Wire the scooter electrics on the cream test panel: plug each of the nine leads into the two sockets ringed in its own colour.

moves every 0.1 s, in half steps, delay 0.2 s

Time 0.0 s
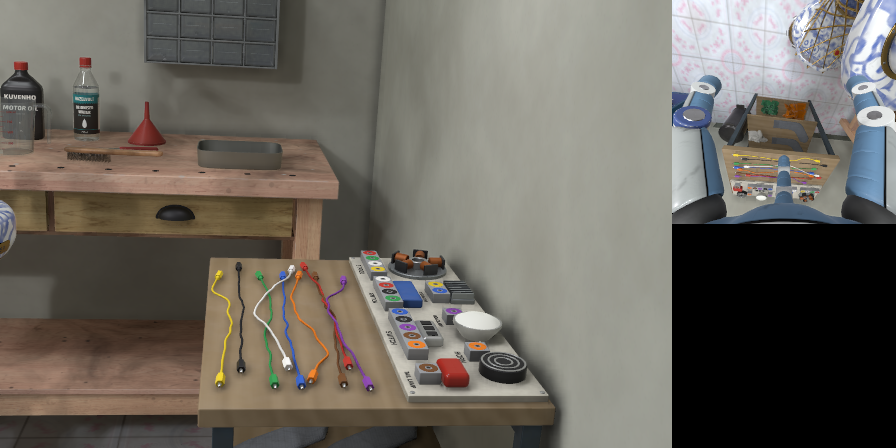C516 R340570563500600501527499596142t500418647i571541647m429541647e292487625

hold
B502500500
B506498501
B512496503
B518495504
B523494505
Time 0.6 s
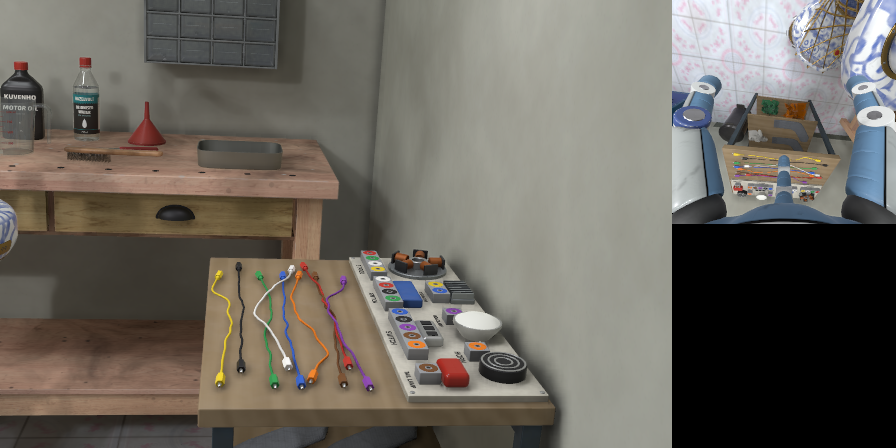C516 R343570562500600500527499596142t500418647i571541647m429541647e295487623

B528492506
B533490508
B538489509
B542488509
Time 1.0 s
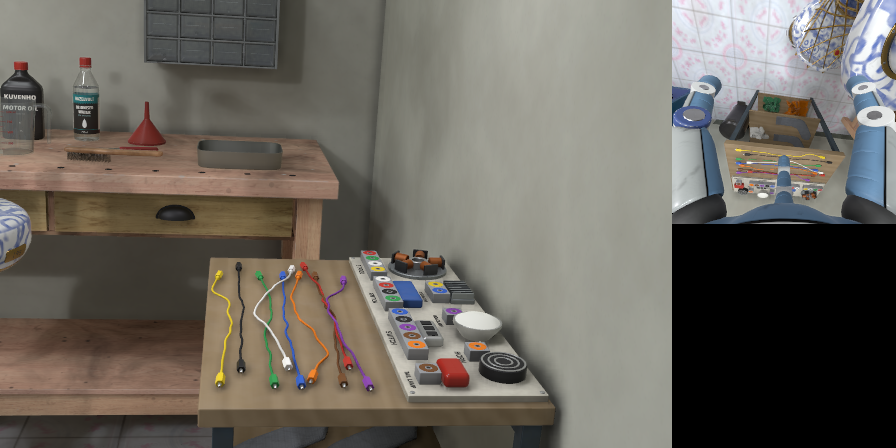C516 R355570557500600500525499597142t500418647i571541647m429541647e305487617

B544488510
B546487510
B549487511
B550486511
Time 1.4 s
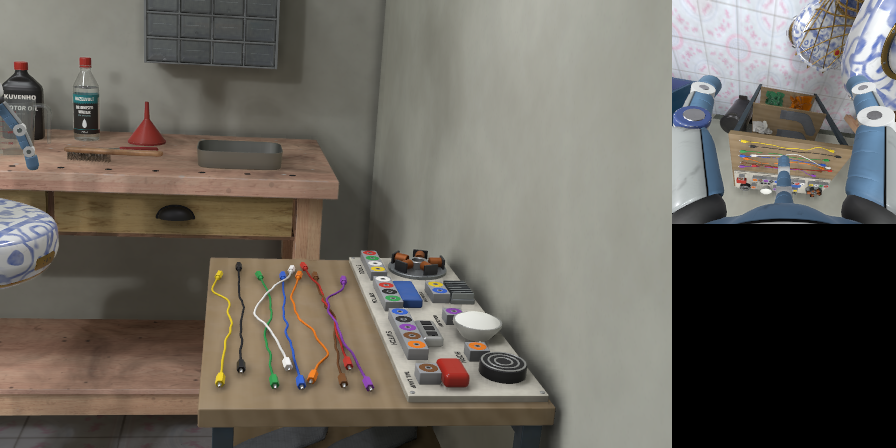C516 R374570549500600500522499598142t500418647i571541647m429541647e323487607

B550486511
B550486511
B548487511
B547487510
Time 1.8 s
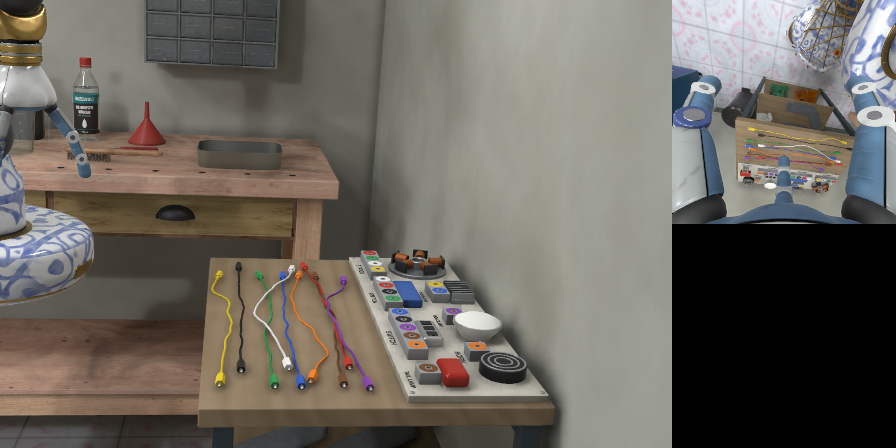C516 R396570540500600501519499598142t500418647i571541647m429541647e343487597

B544487510
B541488509
B537490508
B533491507
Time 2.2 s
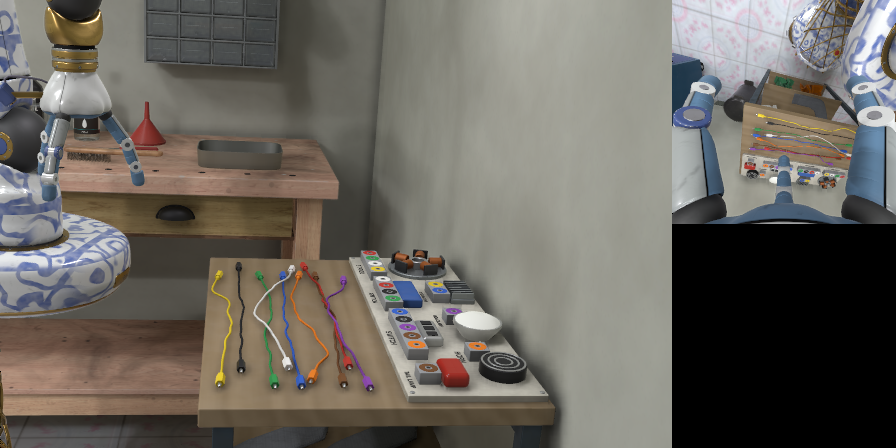C516 R417570533500600501515499599142t500418647i571541647m429541647e362487588

B528492506
B523493505
B517495504
B511497503
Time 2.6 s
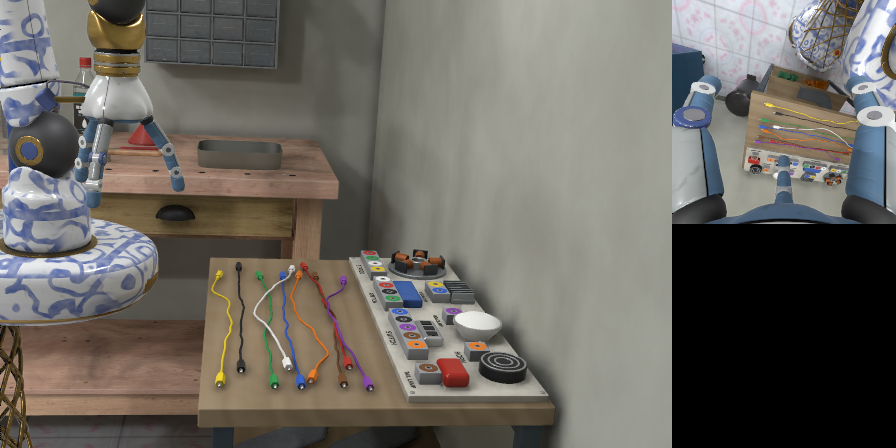C516 R430570529500600501514499599142t500418647i571541647m429541647e374487583

B505499501
hold
hold
hold
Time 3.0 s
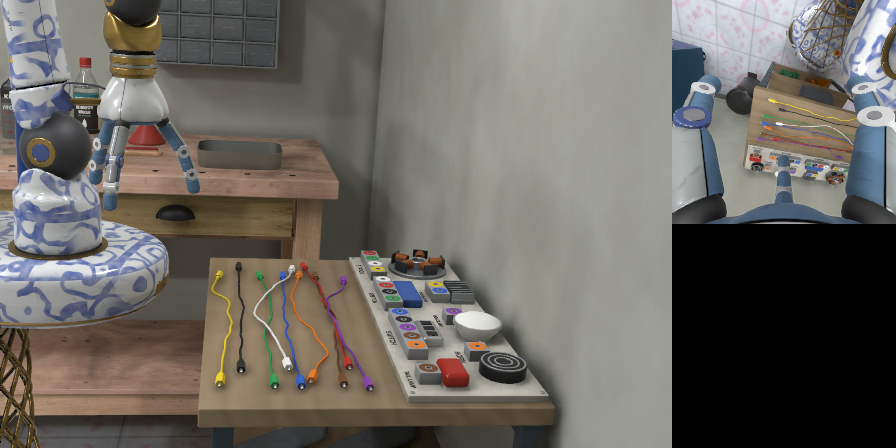C516 R433570528500600501513499599142t500418647i571541647m429541647e377487582

hold
R511504502494500501500t500504500i497498500m503498500
R526510504488498504500t500509500i492495500m508495500
R545520507480496506500t500512500i490494500m510494500
R563528508471496508500t500510500i491495500m509495500
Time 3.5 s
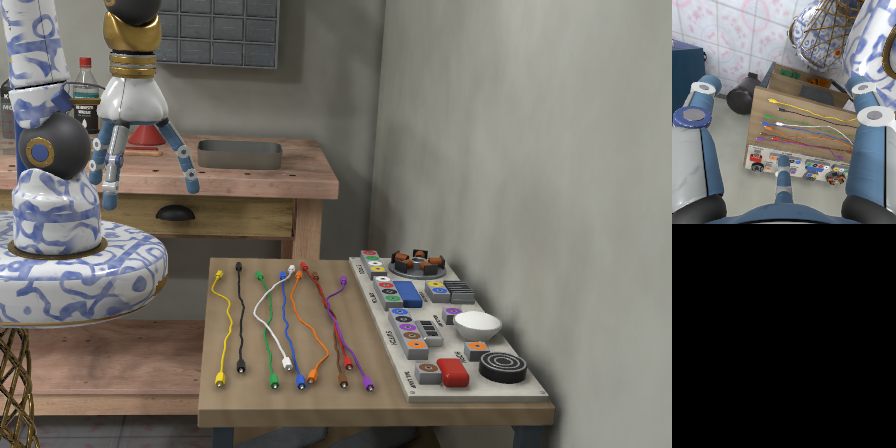C516 R434571528499600498513502599142t500421647i569540647m431540647e378487582

R576532510467496512500t500507500i491495500m509495500
R584536512465494511500t500506500i491495500m509495500
R590542511466492509500t500505500i491495500m509495500
R593544513469492509500t500506500i491495500m509495500
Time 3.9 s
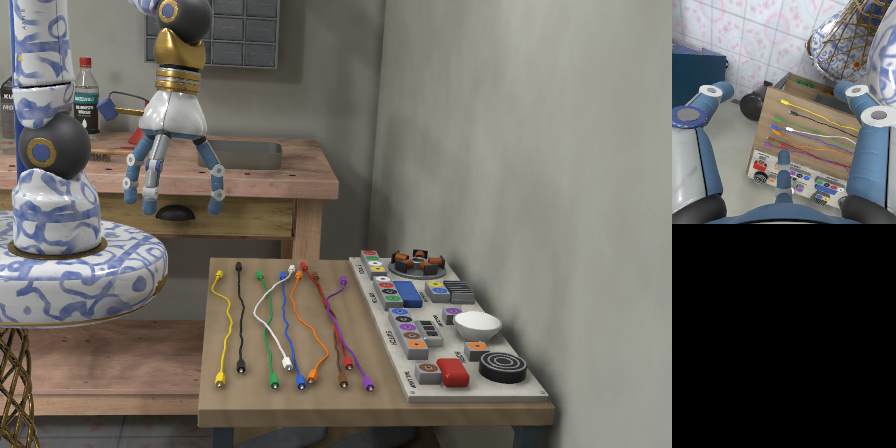C516 R448577529491597476509525597116t500433647i557533647m443533647e391486582

R599544512474492508500t500507500i491495500m509495500
R601544511480492506500t500508500i490495500m509495500
R600546510488492504500t500508500i490494500m510494500
R599546507494492501500t500508500i490494500m510494500
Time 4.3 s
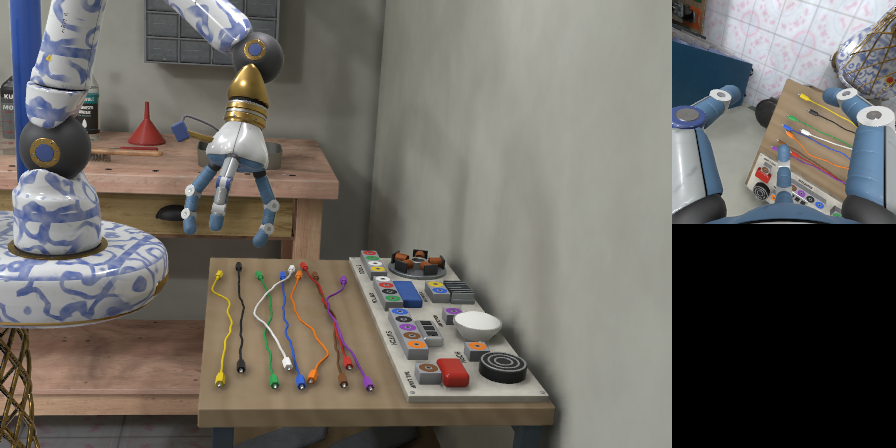C516 R469586531487589456501545589094t500441647i546527647m454527647e415491584

R600544506502492497500t500508500i490494500m510494500
R600542506510492495500t500508500i489494500m511494500
R598542505520492491500t500510500i489494500m511494500
R598542502523492489500t500512499i489493499m511493499
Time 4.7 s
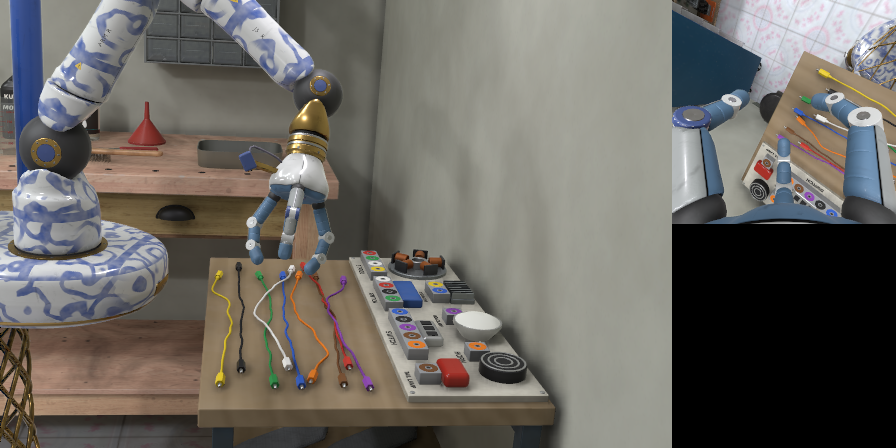C516 R491596533488588453496547588070t500451647i535520647m465520647e435500584

R593540501527492486500t500512499i489493499m511493499
R588538503530492486500t500513500i490494500m510494500
R566528501525494487500t500512500i496498500m505498500
R543516499515496491500t500511500i496498500m504498500
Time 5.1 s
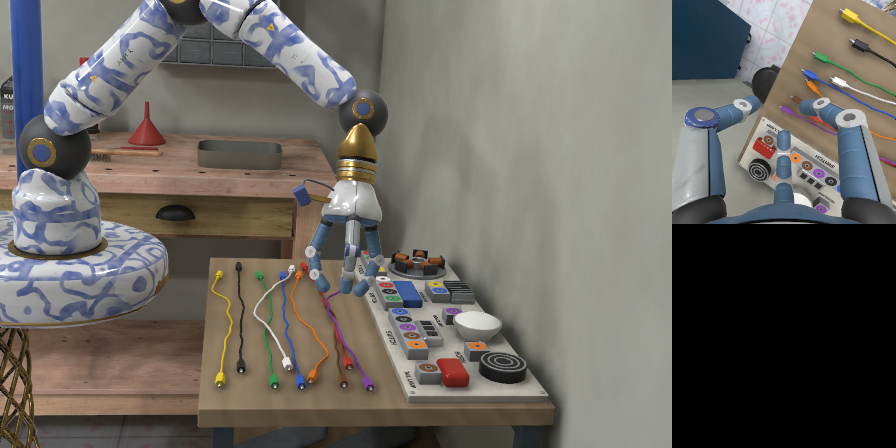C516 R511605535496595469493531595041t500465646i522512646m478512647e446511575

R522506499508498495500t500504500i498499499m502499499
R507502497504500498500t500509496i485491493m515491493
Rt500502500i499500500m501499500
Rt500503501
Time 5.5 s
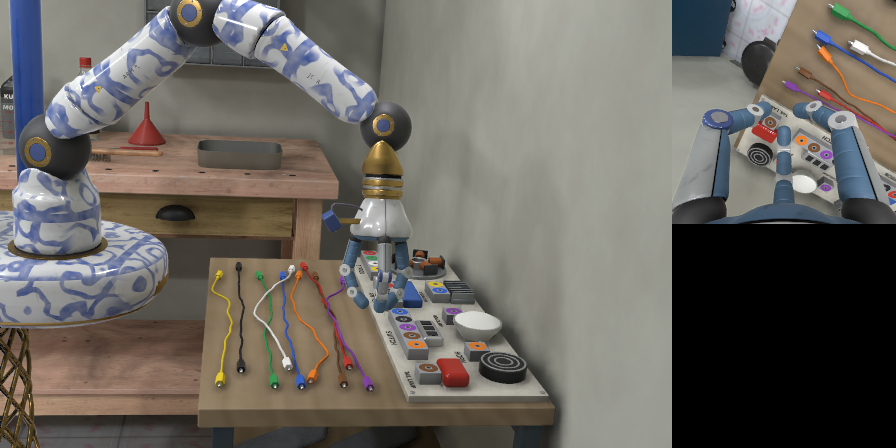C516 R520609535501598479492521597026t500476646i517510646m483510646e449514571

R500498500i506504503
Rt500506498i493496497m507496497
Rt500502500i501500501m499501501
Ri502501501
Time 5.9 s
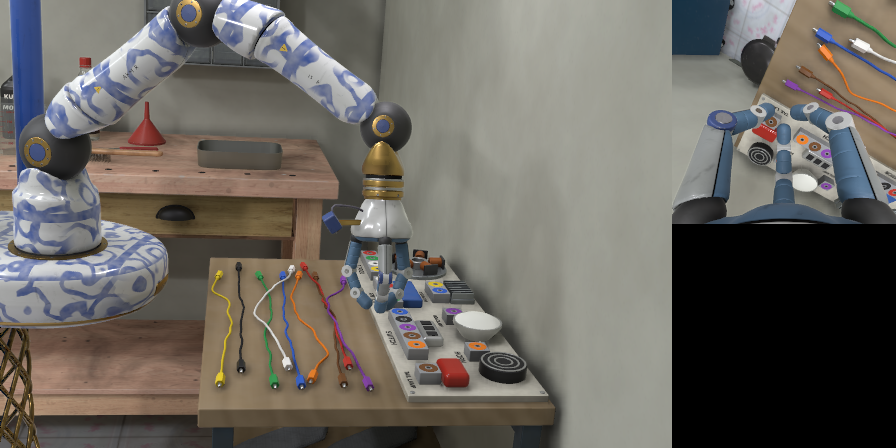C516 R520609535502598479493521597021t500480647i515509646m485509646e449514571

R500502500m495503502
R499514502500498500500
R499530502500496500500
R497554501500494500500
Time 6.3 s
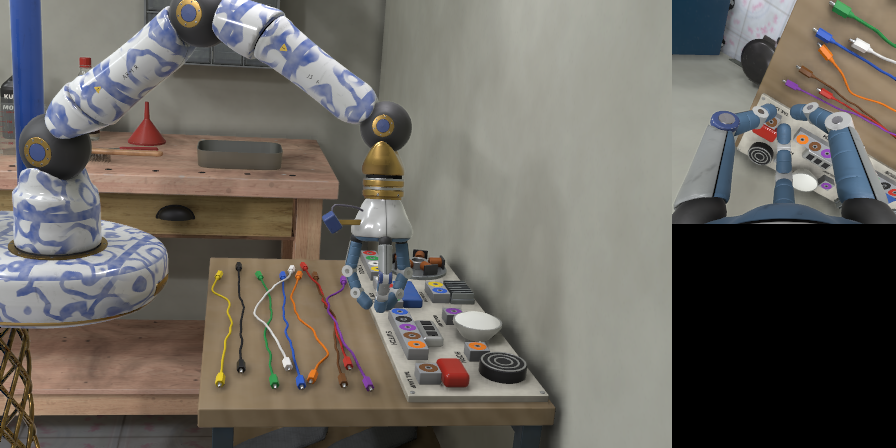C516 R520609535502598479492521597021t500481647i516509647m484509647e449514571

R496574502500490500500
R496580502500490500500
R496574502499492497500
R497554501e517520503
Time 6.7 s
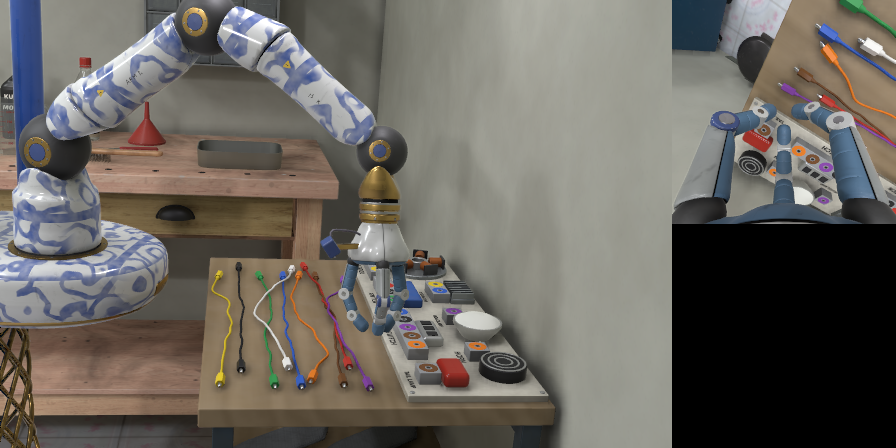C516 R519622536503598479487521597021t500481647i516509647m484509647e453519570

R497532501500498500500
R499512502500498500500
hold
R500500500
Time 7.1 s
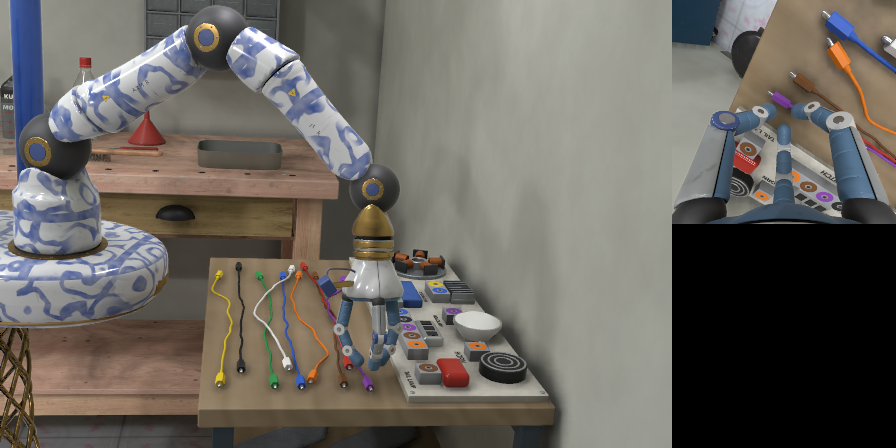C516 R519633536504598479484521596021t500481647i516509647m484509647e456523570

hold
hold
hold
R494510494500492500500
R490522486500486500500
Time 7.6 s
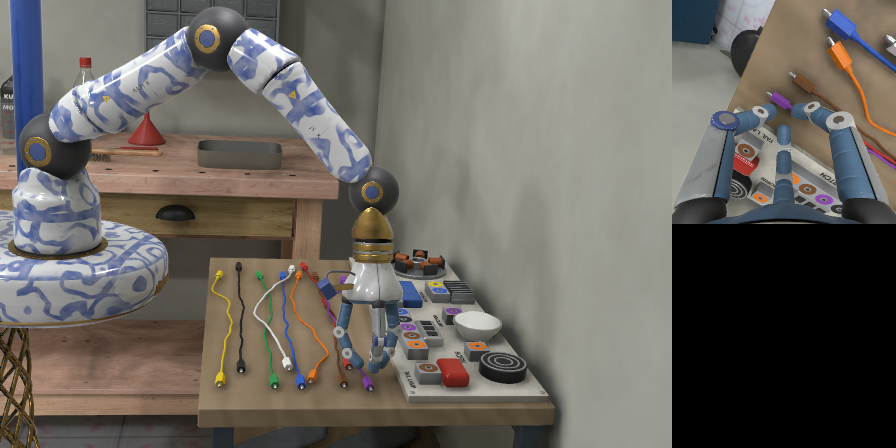C516 R519633536504598479484521596021t500481647i516509647m484509647e456523570

R493524489
R500522493
R501512494
R501508491t500499501
